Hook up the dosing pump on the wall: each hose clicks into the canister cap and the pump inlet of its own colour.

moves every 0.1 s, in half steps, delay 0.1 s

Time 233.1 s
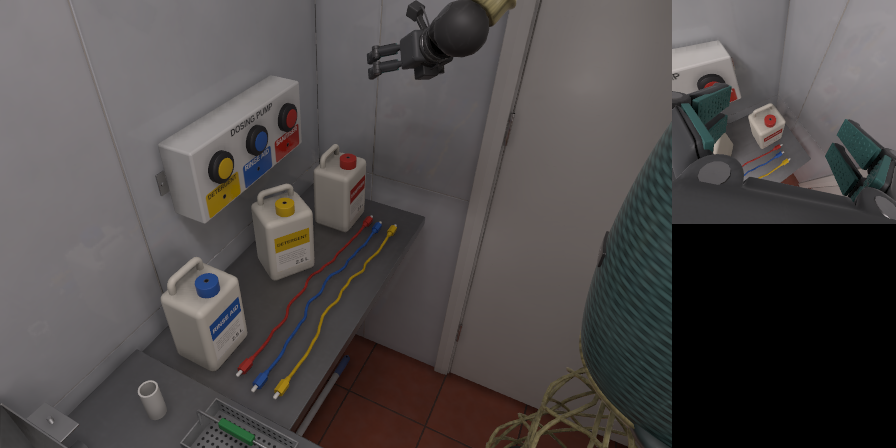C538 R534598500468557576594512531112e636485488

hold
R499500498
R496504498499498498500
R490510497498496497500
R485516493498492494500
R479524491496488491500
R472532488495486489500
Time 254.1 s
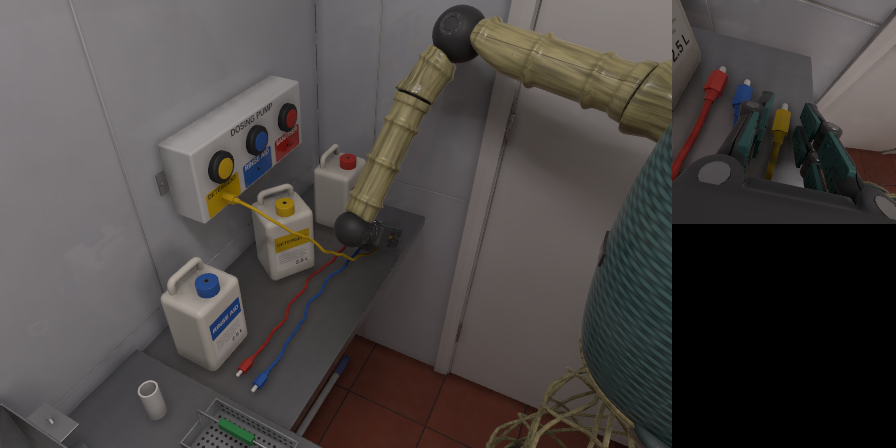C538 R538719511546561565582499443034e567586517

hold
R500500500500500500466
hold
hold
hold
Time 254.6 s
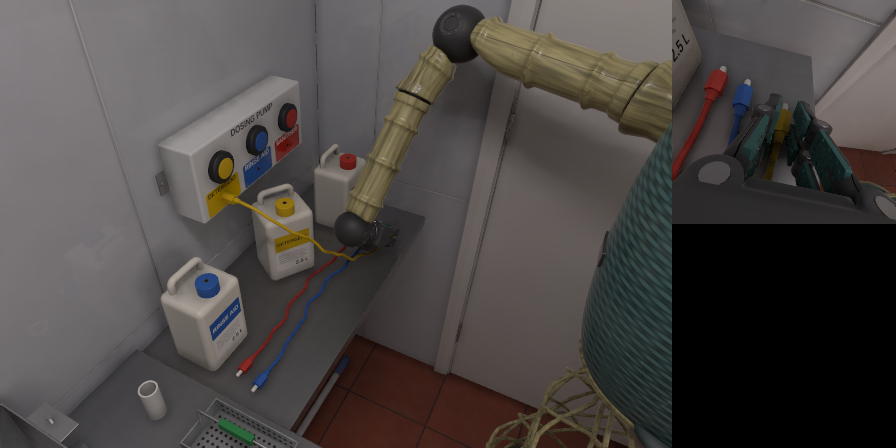C538 R538719511546561564582499443017e567586517

hold
hold
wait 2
R494466485499506498500
R487432468498514497500e503460498
R474410445495524496500e500456493
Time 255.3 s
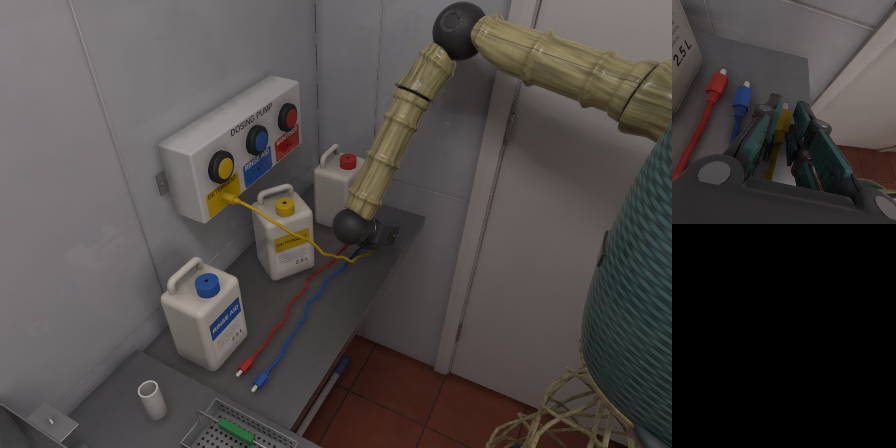C538 R537714509548561563580499440017e567585517

R464406428495532496500e492462486
R451404420495540496500e486466480
R447406418493546497500e487474482
R442408418495552503500e487476482
R440410422497558510500e485452472
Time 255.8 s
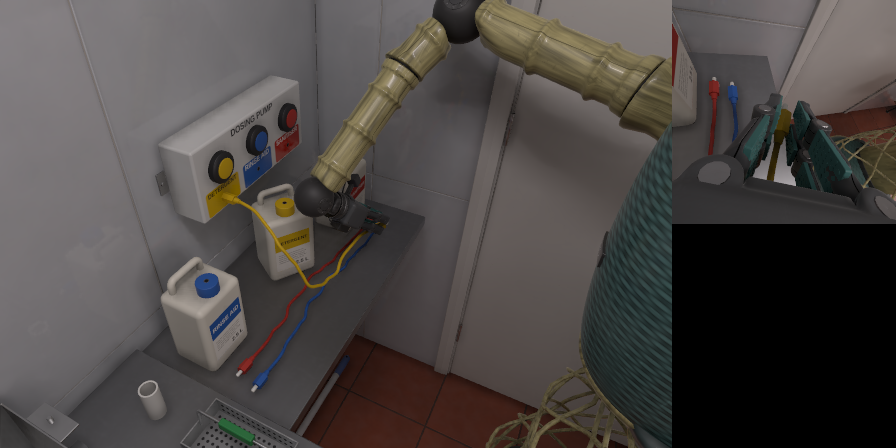C538 R526690489566563540556494417017e566575513

R438414429498564518500e492440474
R435420436503566525500e509446491
R436430447509564533500e523450506
R440438459513558540500e529448509
R444446469518554543500
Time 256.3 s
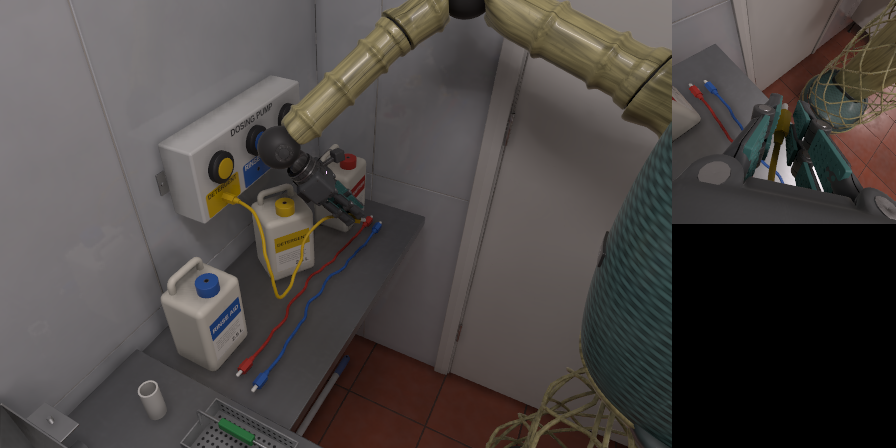C538 R509669473563578505503504400017e566561509

R444450473523550547500
R447456481526542550500
R449460487530536553500e532418483
R451464496534532555500e525416470
R451468500535526556500e517410451
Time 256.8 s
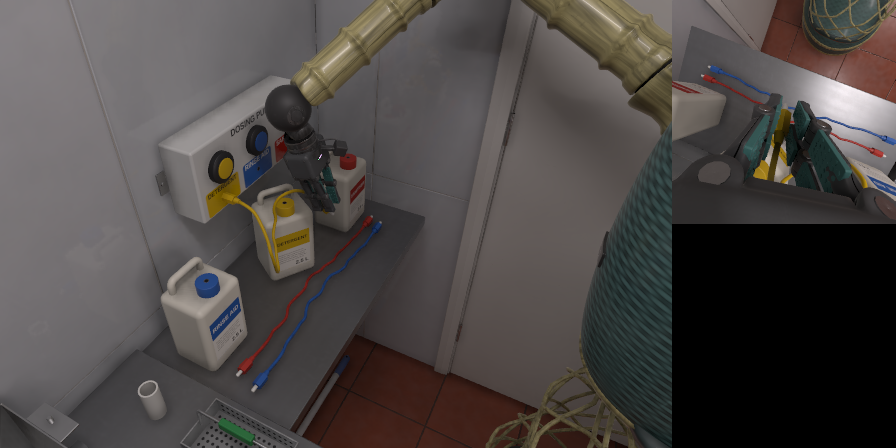C538 R495658468524597508458518411017e574542507

R452470505538518557500e507408434
R453472509539512558500e502422433
R454478518539504558500e497438433
R455484527535496556500e491450435
R457490533526482550500e500470466
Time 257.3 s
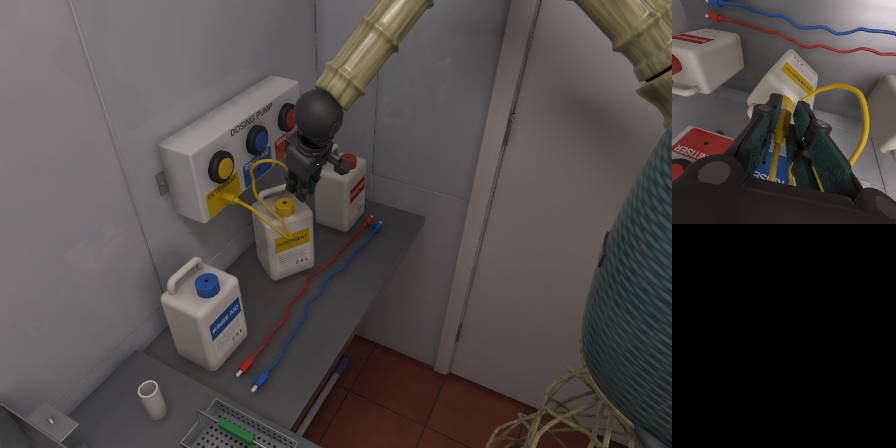C538 R482651471476589540437517424017e575521492

R460496538517468542500
R473514546500454524500
R487528551486444508500
R501536546481448494500
R509534530482460488500
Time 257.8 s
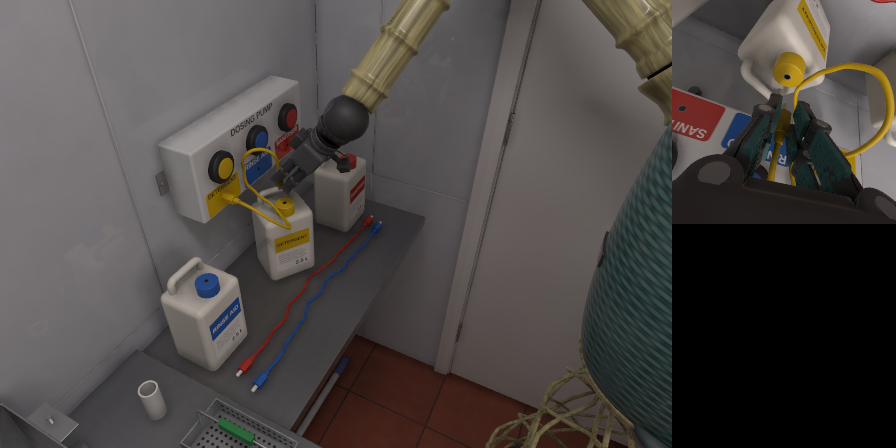C538 R475654482444579525464505407017e582521498

R508520511489478491500
R503506500
R500500500502498499500
hold
R500502500
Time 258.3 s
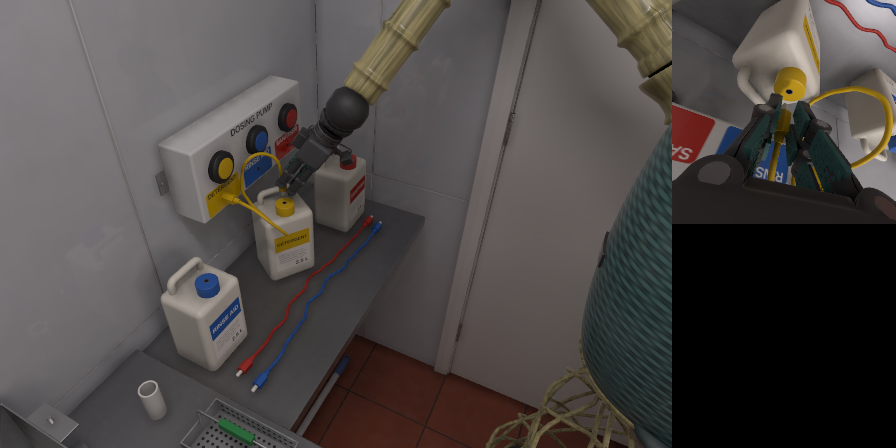C538 R476658485445583512479500402017e585521502

R502514499
R503530498500500503500
R502528499
R501514502
hold
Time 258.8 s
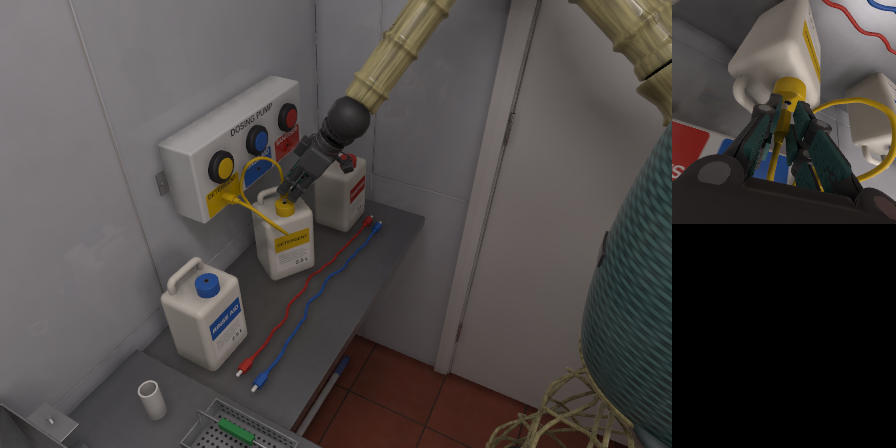C538 R476663485444582512478500402017e585527506

hold
hold
hold
R500506500497500500500
R500510497
